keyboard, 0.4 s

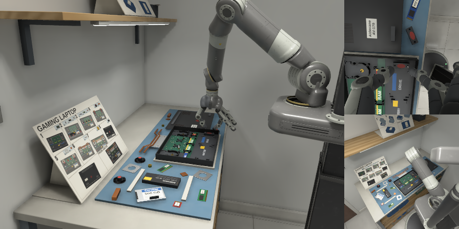R 211 514 1363, 3 99 12, 97 0 -23, 36, tips 0 -31 176, 30 125 157, 0 29 178, -30 122 159. Base. Camera 593, 1 32 95, 100 -2 0

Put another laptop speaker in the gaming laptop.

> d9 r6 w17 k1 q21 z2 thumb 0 -1 0 middle 0 1 0
